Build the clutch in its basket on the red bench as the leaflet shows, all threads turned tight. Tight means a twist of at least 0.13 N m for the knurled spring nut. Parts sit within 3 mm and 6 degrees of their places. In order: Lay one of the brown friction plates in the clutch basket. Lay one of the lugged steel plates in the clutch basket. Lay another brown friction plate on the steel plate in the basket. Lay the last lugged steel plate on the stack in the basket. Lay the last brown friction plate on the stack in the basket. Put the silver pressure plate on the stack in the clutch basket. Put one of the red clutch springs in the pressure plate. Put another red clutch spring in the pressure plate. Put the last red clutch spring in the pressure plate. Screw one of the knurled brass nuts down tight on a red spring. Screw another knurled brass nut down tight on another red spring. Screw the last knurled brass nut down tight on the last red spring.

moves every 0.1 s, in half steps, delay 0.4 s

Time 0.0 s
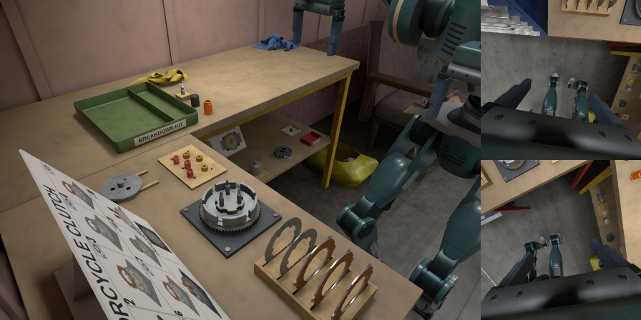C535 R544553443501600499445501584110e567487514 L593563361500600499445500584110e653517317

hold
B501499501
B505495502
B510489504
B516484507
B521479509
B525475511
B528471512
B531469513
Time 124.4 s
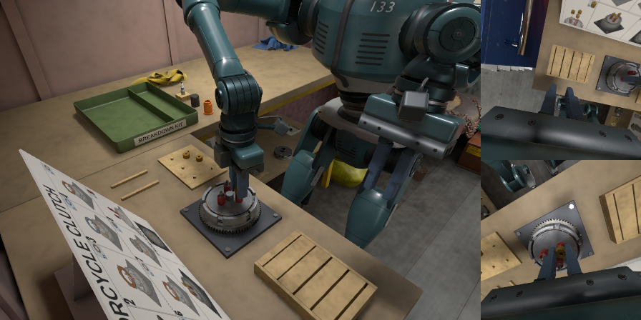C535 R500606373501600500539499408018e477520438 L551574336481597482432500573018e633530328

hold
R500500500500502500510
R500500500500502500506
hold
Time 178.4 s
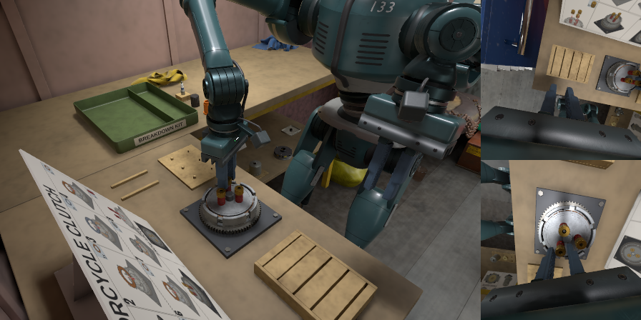C535 R493605380500600500475500403024e475515443 L551574336481597482432500573018e633530328

R500500500501384498500
R500500500500384500500e493514502
R500500500500384500500
R500500500502384501500
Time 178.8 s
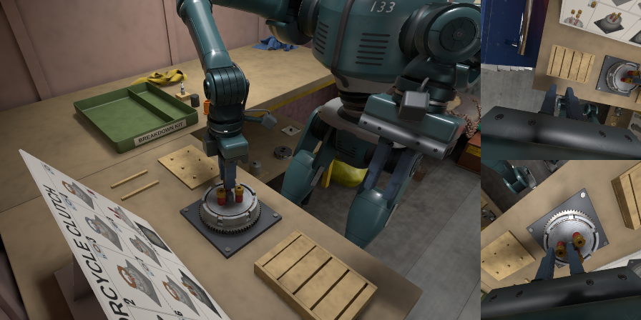C535 R493605380500600500548500412024e473518444 L551574336481597482432500573018e633530328

R500502500503384500500
R501500498503384500500
R500500500503384500500
R500500500500384500500e496510502
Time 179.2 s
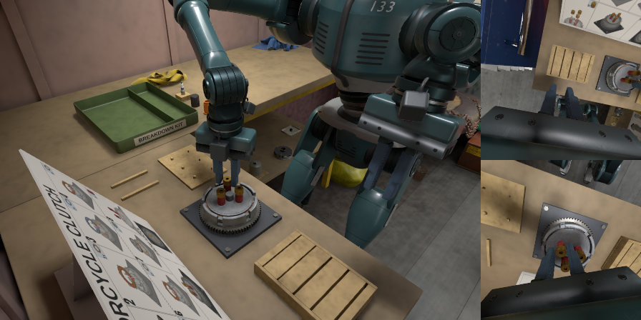C535 R493605380500600500599500490024e471522446 L551574336481597482432500573018e633530328

R500500500500384500500
R502500501503384500500
R500500500503384500500
R498500499501382498500
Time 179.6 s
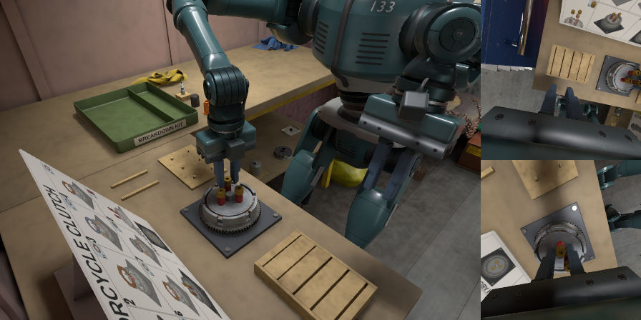C535 R493605380500600500580500560024e470525446 L551574336481597482432500573018e633530328

R500502500503384500500e499506502
R500500500502384501500
R501498498502384501500
R500500500501384498500
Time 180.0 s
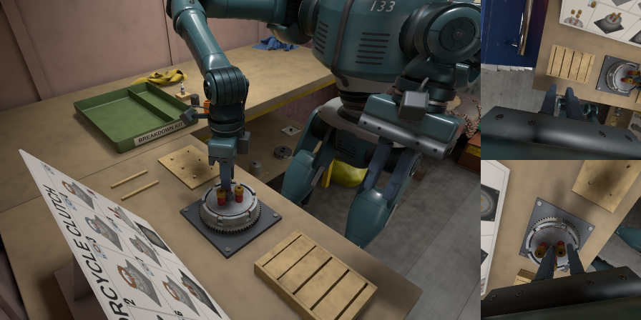C535 R493605380500600500507500600024e469528447 L551574336481597482432500573018e633530328

R500502500501392498500
R500500500502432501500
R500500500502474501500
hold
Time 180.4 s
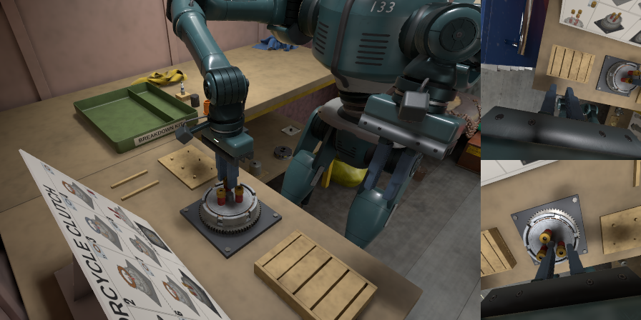C535 R493605380500600500421500562024e468530448 L551574336481597482432500573018e633530328

hold
R500500500500454500500
R500500500500420500476e500498500
R500500500500482500500
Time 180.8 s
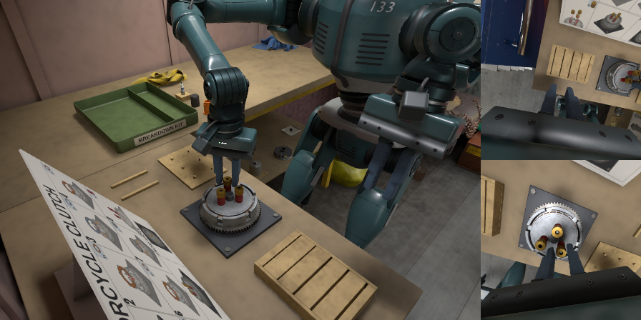C535 R493605380500600500403500525024e468531448 L551574336481597482432500573018e633530328

R500500500500570500500
R500500500497614500500
R500500500497620500500
R500500500497620500500e504490495
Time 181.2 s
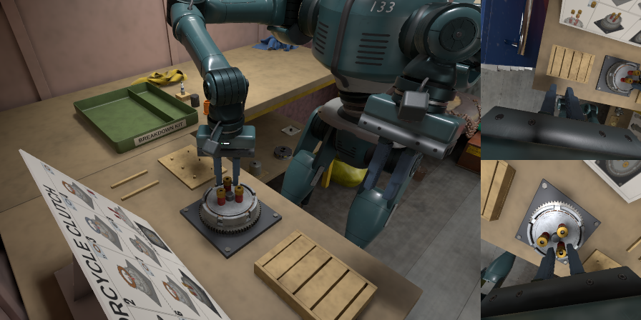C535 R493605380500600500400500493019e468531448 L551574336481597482432500573018e633530328

R500500500498622499500
R500500500497622500500
R500500500497620500500e503486500
R500500500497620500500
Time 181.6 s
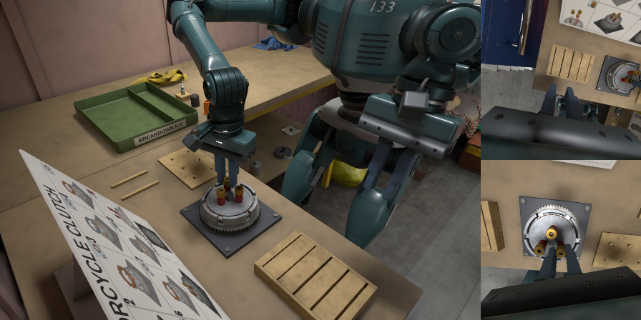C535 R493605380500600500426500567018e468529447 L551574336481597482432500573018e633530328

R500500500497620500500
R500500500497620500500
R500500500497622500500e505484496
R500500500497622500500
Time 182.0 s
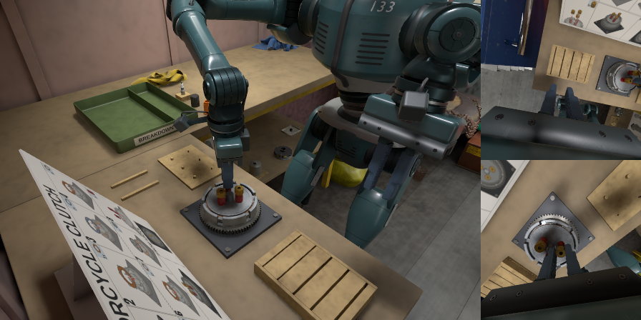C535 R493605380500600500495500600018e469528447 L551574336481597482432500573018e633530328

R500500500496622502500
R500500500496620502500
R500500500499620502500e509480494
R500500500499620502500
